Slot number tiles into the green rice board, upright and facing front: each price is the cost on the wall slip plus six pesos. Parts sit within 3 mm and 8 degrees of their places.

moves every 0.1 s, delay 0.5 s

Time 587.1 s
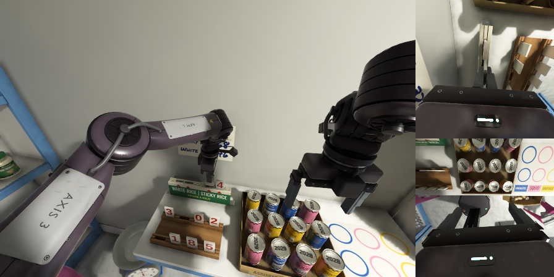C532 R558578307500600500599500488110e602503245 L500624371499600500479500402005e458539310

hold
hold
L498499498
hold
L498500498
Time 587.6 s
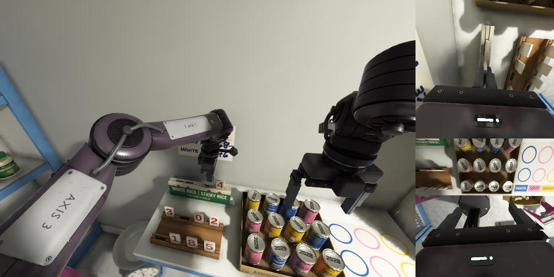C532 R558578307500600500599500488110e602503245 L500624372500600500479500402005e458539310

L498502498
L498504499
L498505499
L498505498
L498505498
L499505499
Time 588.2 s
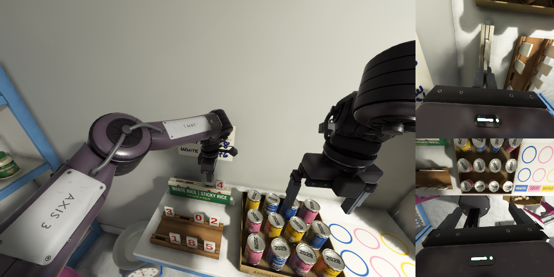C532 R558578307500600500599500488110e602503245 L500624372499600500479500402005e457538310

L498505498
L498505498
L498505498
L498505498
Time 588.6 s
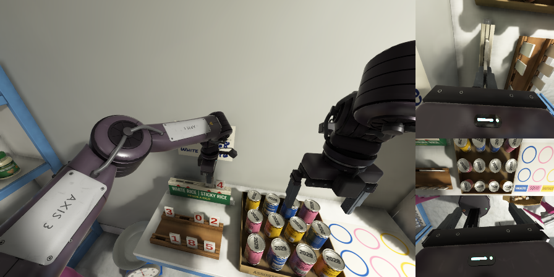C532 R558578307500600500599500488110e602503245 L500626372499600500479500402005e457540310

L498505498
L498503498
L498501498
hold
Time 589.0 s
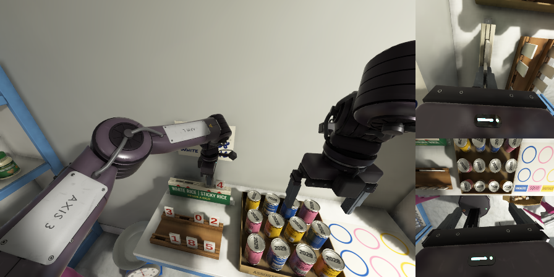C532 R558578307500600500599500488110e602503245 L500629372500600500479500402005e457541311

hold
L498500498500500500531
hold
hold
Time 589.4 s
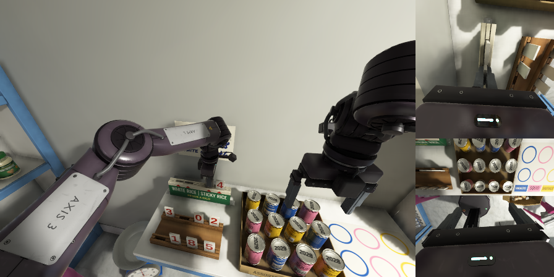C532 R558578307500600500599500488110e602503245 L500631372500600500479500402005e457542311

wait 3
L499495498
L499483498
L499471495
L500465485e489475494
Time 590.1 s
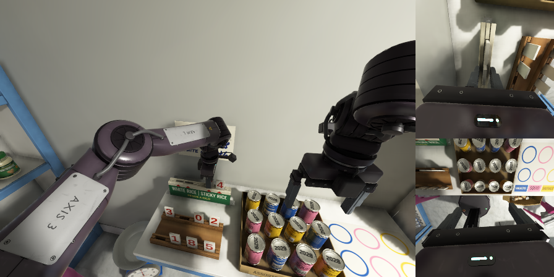C532 R558578307500600500599500488110e602503245 L500631372500600500479500402023e457542311

L502470472
L503488458
L504507451
L505520451
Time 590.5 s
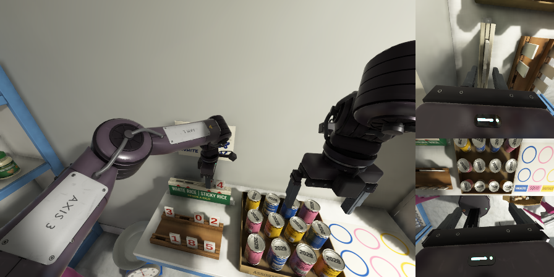C532 R558578307500600500599500488110e602503245 L500629372500600500479500402036e457541311

L505528456
L504535464e492515505
L502539475e498517505
L500538487e502518505
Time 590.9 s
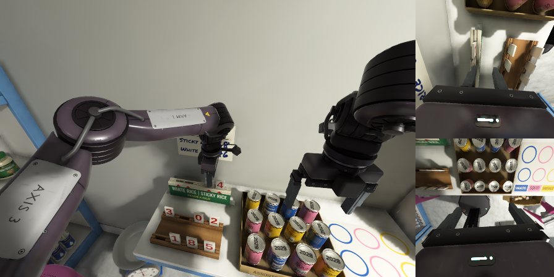C532 R558578307500600500599500488110e602503245 L501617361500600501479501402036e448531309

L500533495
L499524499500500499500
L499516499
L499507499
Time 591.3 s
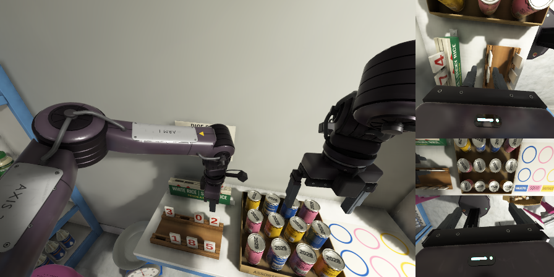C532 R558578307500600500599500488110e602503245 L503629342500600501479501402036e440535311

hold
hold
hold
hold
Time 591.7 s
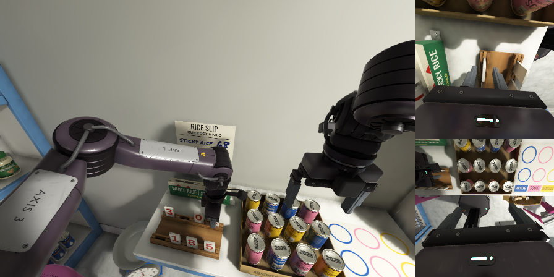C532 R558578307500600500599500488110e602503245 L504643339500600500479500402036e441542312

hold
L499499500
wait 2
L499500500500500500464
hold
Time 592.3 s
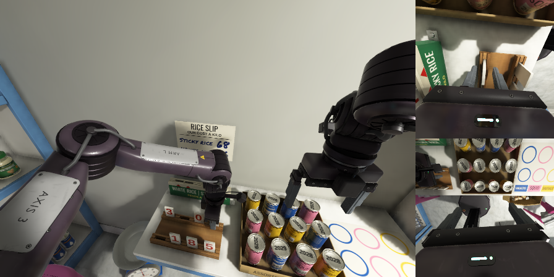C532 R558578307500600500599500488110e602503245 L504645339500600500479500402036e441543313

L499499499
hold
hold
hold
hold
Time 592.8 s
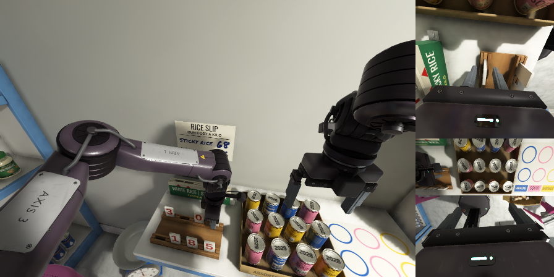C532 R558578307500600500599500488110e602503245 L504645339500600500479500402036e441543313

L499490499
L499477499
L496466504
L491459511
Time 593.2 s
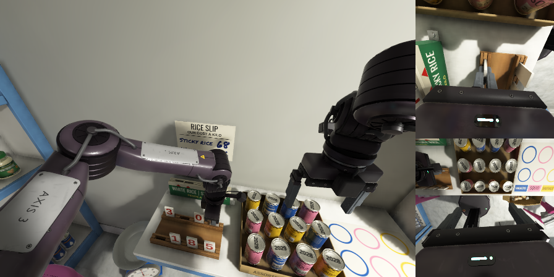C532 R558578307500600500599500488110e602503245 L504645339500600500479500402005e441543313

L481462520
L470472527e487484494
L462481530
L460487531
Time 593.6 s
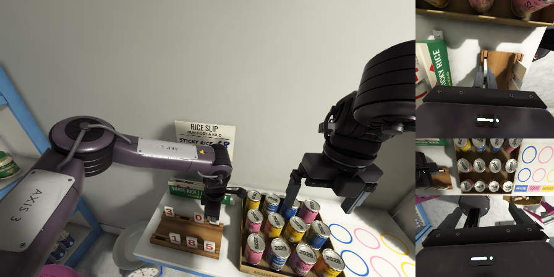C532 R558578307500600500599500488110e602503245 L504641339501600500479500402005e440541312

L462492533
L465495536
L475499535
L487503533
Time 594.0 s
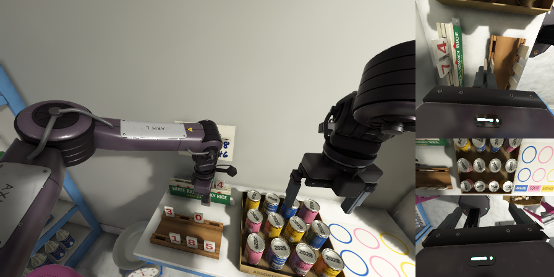C532 R558578307500600500599500488110e602503245 L494624350501600500479500402005e435533310

L496505527
L501505521
L502503511
L500500503
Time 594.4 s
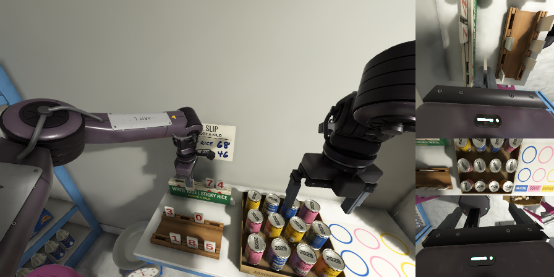C532 R558578307500600500599500488110e602503245 L478621365501600500479500402005e431532309

hold
hold
hold
hold
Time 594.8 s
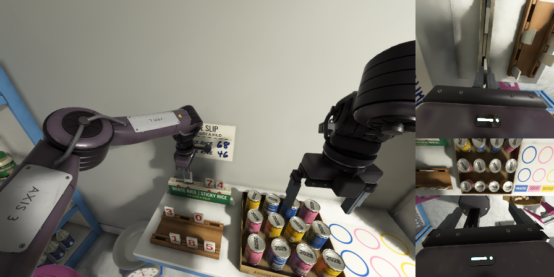C532 R558578307500600500599500488110e602503245 L477624376500600500479500402005e440536311

L500500498
L500500497
hold
hold
hold
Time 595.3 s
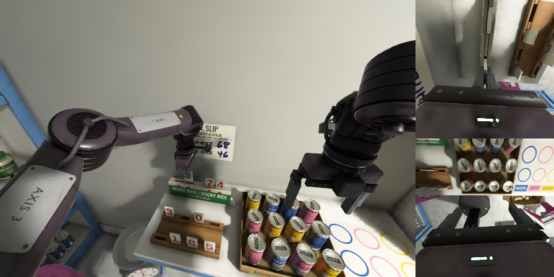C532 R558578307500600500599500488110e602503245 L477624377500600500479500402005e442537311

L499501499
L499504499
L499505498500500499500
L499505498
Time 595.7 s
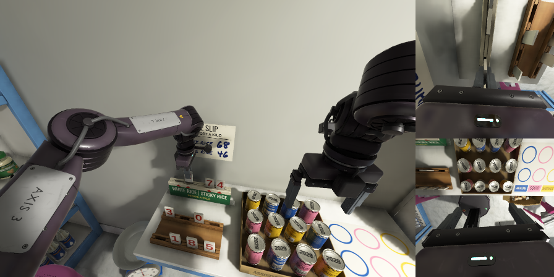C532 R558578307500600500599500488110e602503245 L477624377500600500479500402005e441537311

L499505499
L499505499
L499505498
L499505498
L499505498
